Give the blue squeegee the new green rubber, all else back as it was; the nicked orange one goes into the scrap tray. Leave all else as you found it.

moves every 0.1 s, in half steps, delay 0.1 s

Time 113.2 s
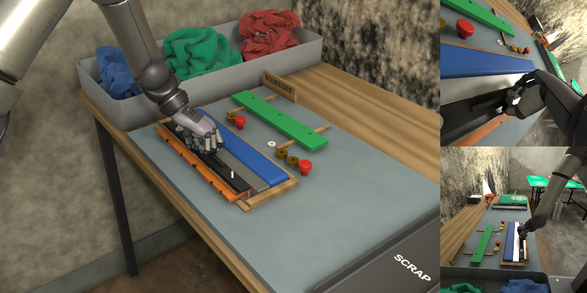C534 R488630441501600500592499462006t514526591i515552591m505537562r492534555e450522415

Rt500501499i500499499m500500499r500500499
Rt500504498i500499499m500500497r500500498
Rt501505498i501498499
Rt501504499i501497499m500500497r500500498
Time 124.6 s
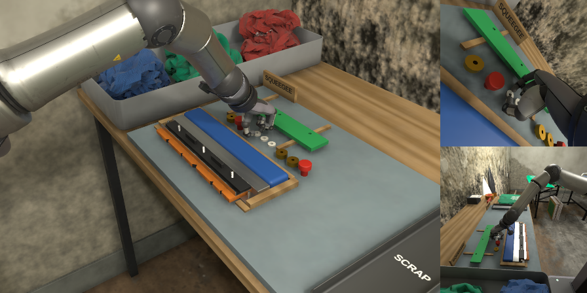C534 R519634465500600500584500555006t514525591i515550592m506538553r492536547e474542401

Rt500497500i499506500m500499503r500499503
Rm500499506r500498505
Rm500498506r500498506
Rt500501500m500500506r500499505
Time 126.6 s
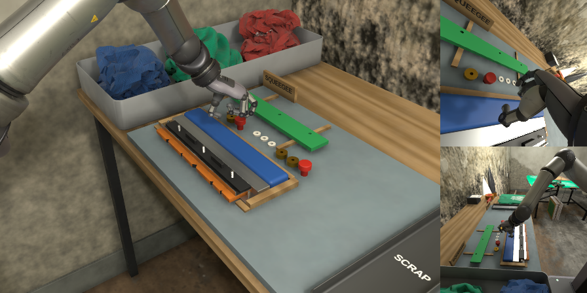C534 R502620460500600500600500491030t513510591i513569591m506536562r492533555e463527407

R419500475500594500500
R423500476499590501500
R429502479499580501500e485512527
R440504482499570501500e492514520
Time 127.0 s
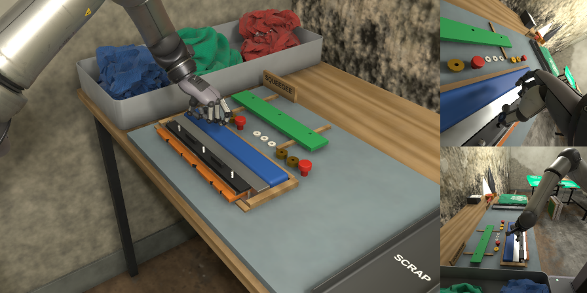C534 R490620456500600500581500442030t513510591i513569591m506536562r492533555e457527413

R456508485500552500500e497514514
R470514491500534500500
R484516496
hold
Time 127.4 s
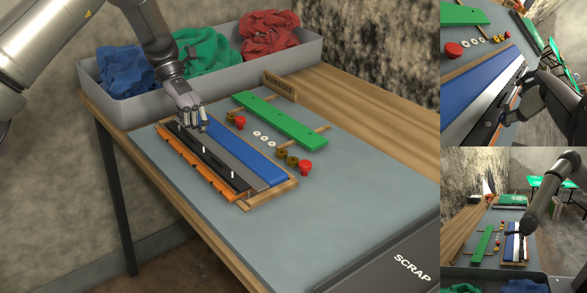C534 R482622453500600500558500418030t513510591i513569591m506536562r492533555e456529416

hold
R499500499
hold
hold
hold
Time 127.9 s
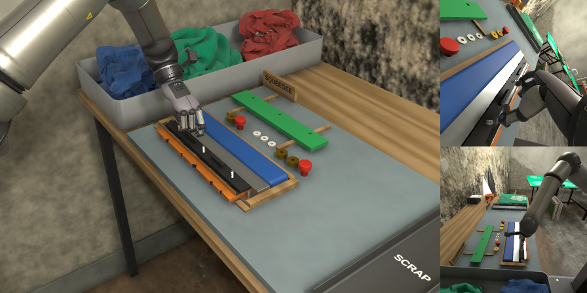C534 R481623453500600500555500417030t513510591i513569591m506536562r492533555e456530417

hold
R497506500
R497514500
R497524500
R499528501
R500526500
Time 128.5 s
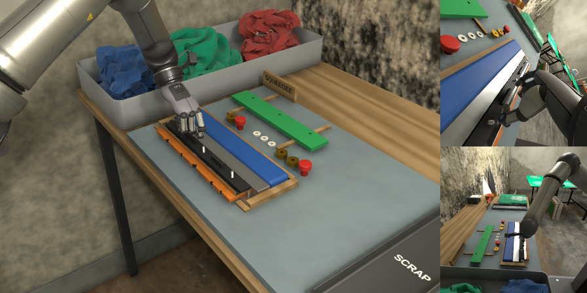C534 R481625453500600500556500417030t513510591i513569591m506536562r492533555e457531417

R500518500t500502499i500496500
R499512499t501504499i501495500
hold
Rt501505500i501495500
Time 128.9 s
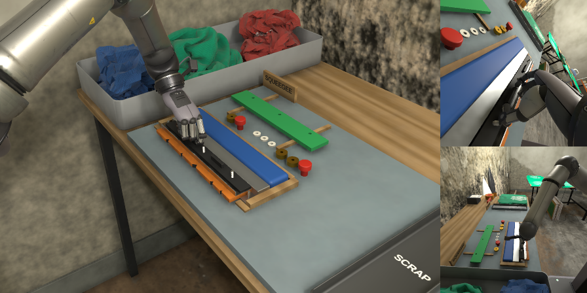C534 R481628453500600500556500417027t513511590i513566591m506536562r492533555e457534419

R499502501t500500501i500499500
Rt500505500i500494499m500500499r500501499
Rt501511498i502488496m500500497r500500498
Rt502516496i503484494r500500497
Rt501515496m500500497
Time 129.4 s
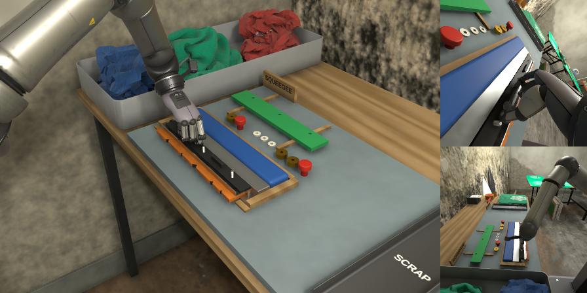C534 R481629453500600500556500417023t513514591i514563591m506537561r492534554e457534419

Rt501517495i502484494m500500497r500500498
Ri502483494r500500498
R500496500m500500497r500500498
R499492499t502515496i503485495r500500498
R499486499t501513496m500500497r500500498
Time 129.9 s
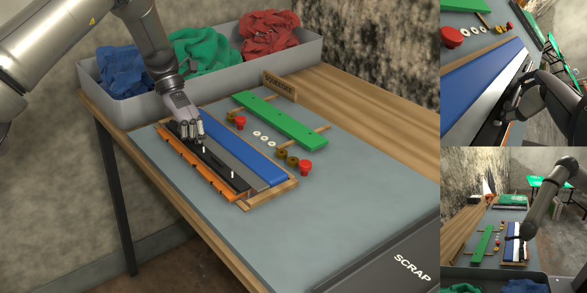C534 R481629453500600500556500417022t513515591i513563591m506537557r492534551e457534419

R497480500t501508498i502490497r500501498
R499474501t500507498i500492497m500500498r500501498
R499470501m500501498e503486489
R499466499r500501499
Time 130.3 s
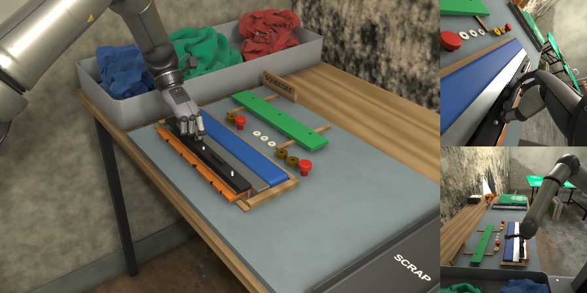C534 R481626453500600500556500417023t513515591i514563592m506537554r492535548e456532418

R499466499t501509498i502490497
R499474499t501510497i502488496r500501499
Rt501512497i502487496
Rt501514496i502485494
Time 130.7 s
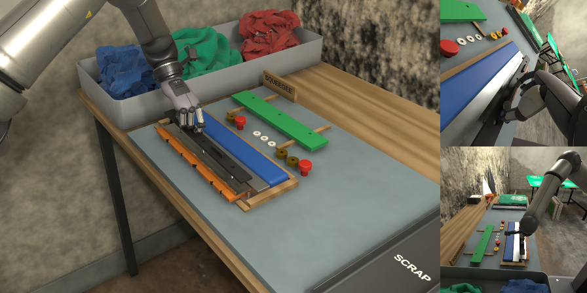C534 R481621453500600500556500417023t513515591i514563592m506538553r492536547e456530416

Rt501515496i502484494
Rt501516495i503483493
hold
R504494496499496499500
R514486488499488499500
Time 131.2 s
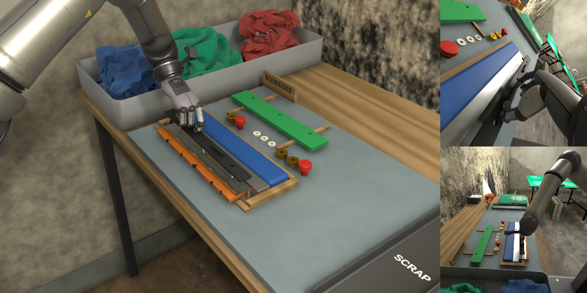C534 R481621453500600500556500417023t513515591i514563592m506538553r492536547e456529416

R532482475499476499500
R551486461500462500500
R571492446499448499500e523470441
R586496436499438499500e530468429
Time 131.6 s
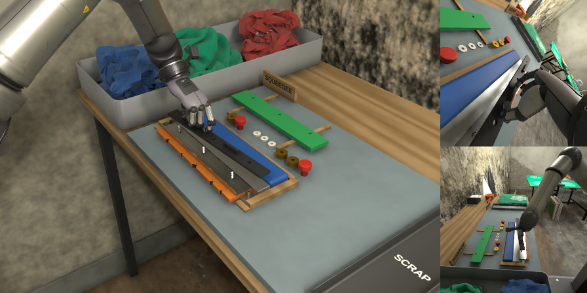C534 R487619449500600500567500426023t513515591i514563592m506538553r492536547e457526413

R595496430500430497500e531470419
R597496427500428497500
R597496424500426497500
R596496426499426499500
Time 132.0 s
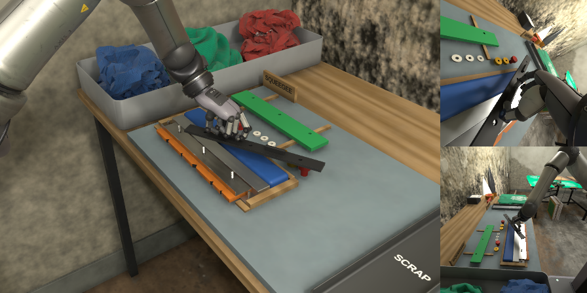C534 R503619438501600500590499457023t513515591i514563592m506538553r492536547e462521400

R596498426499426499500e532492400
R599498426500426497500
R597498424500426497500
R597498424500426497500
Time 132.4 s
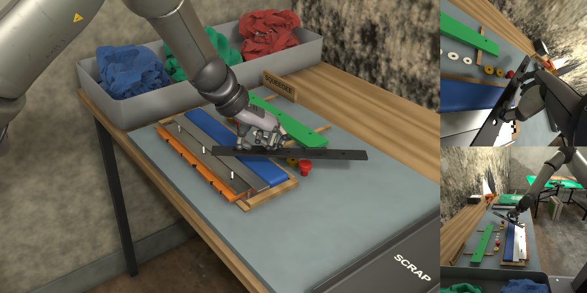C534 R519619426501600501600499497023t513515591i514563592m506538553r492536547e467520385

R597498424500428497500
R599500426500428497500
R588512434500434497500
R570534450500446497500
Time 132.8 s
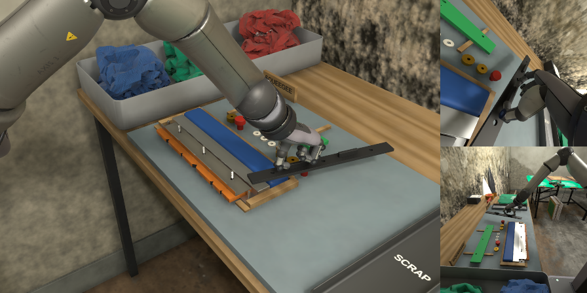C534 R535620413501600501593499537023t513515591i514563592m506538553r492536547e471522373

R545554471500464497500
R524564484501482499500
R510556493
R500536497
